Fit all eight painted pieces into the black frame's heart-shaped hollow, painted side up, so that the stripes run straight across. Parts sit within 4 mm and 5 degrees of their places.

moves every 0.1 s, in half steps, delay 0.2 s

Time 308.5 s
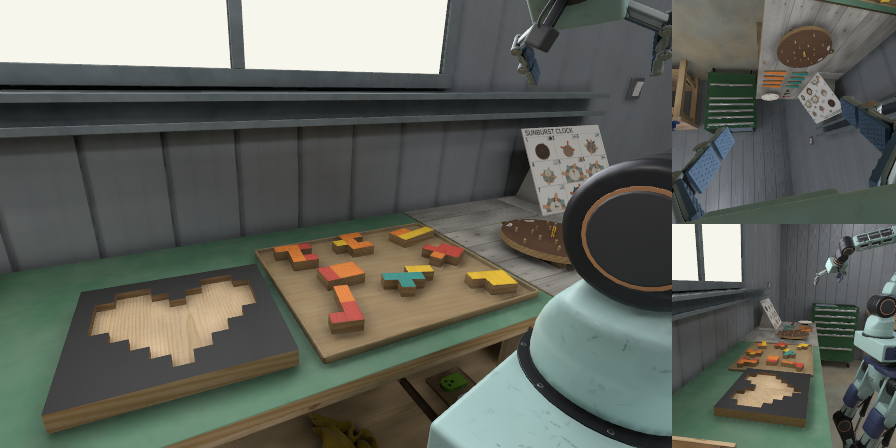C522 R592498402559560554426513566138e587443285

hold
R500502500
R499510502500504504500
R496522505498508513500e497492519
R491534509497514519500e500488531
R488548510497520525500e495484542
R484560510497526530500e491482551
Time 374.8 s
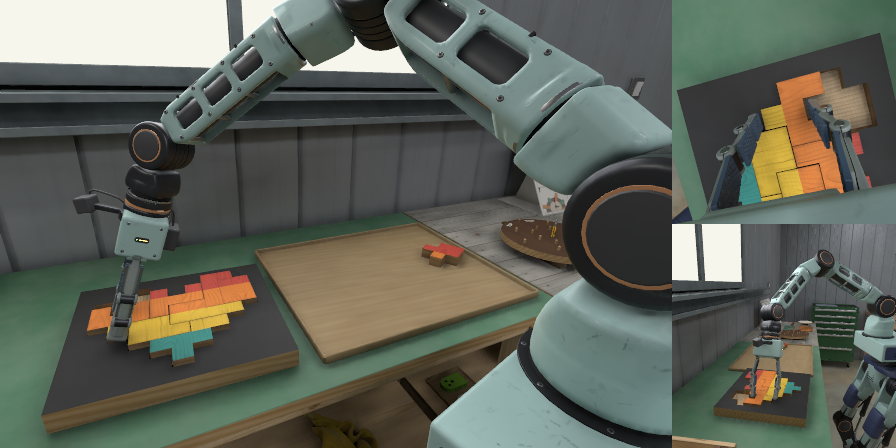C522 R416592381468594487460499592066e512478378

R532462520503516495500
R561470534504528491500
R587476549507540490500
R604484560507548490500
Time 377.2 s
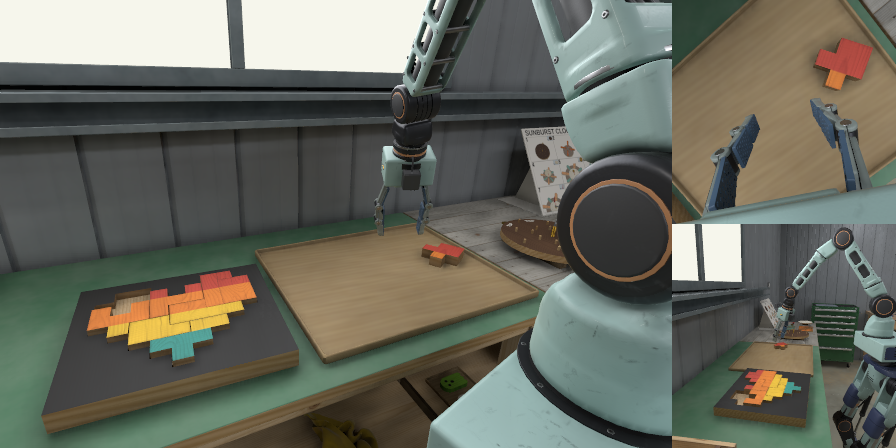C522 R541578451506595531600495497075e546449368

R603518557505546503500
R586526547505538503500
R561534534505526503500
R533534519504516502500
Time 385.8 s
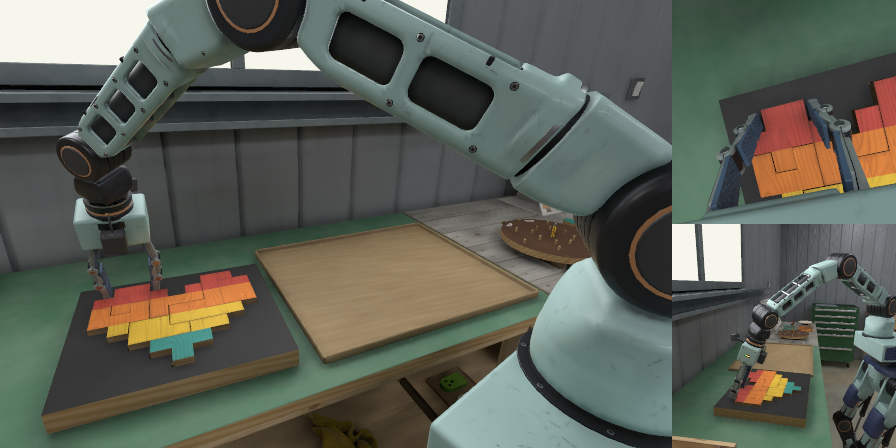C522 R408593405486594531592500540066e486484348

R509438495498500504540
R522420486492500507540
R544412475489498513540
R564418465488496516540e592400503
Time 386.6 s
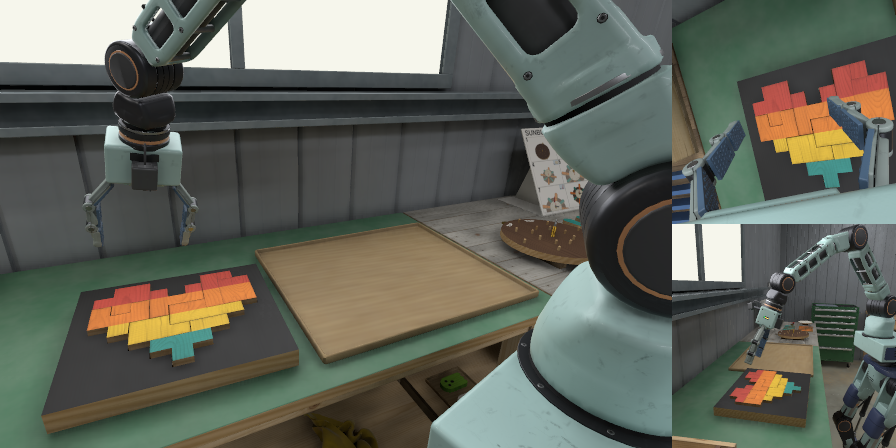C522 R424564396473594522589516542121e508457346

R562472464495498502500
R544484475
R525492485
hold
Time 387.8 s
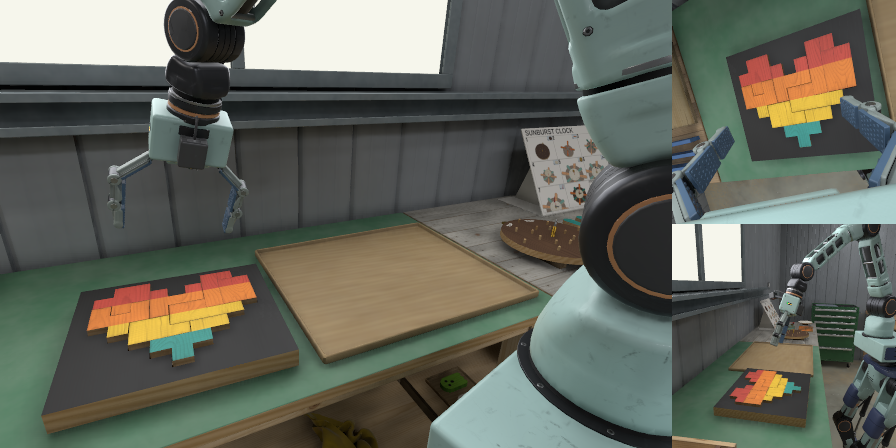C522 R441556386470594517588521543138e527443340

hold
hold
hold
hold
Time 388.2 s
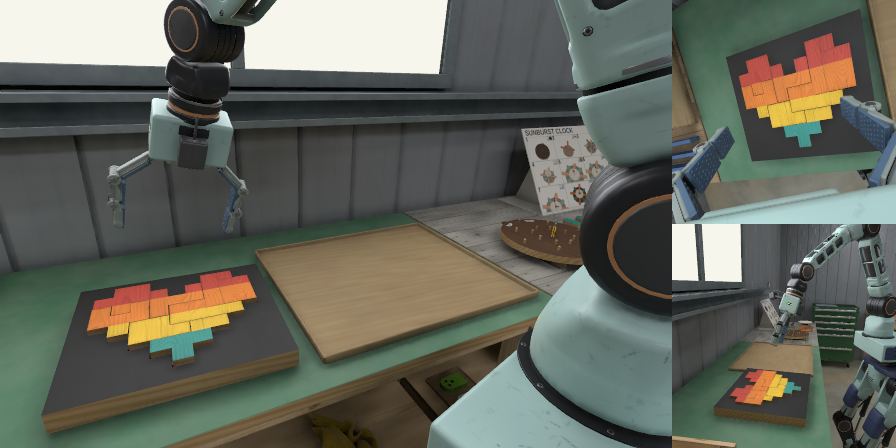C522 R441556386470594517588521543138e527443340

done
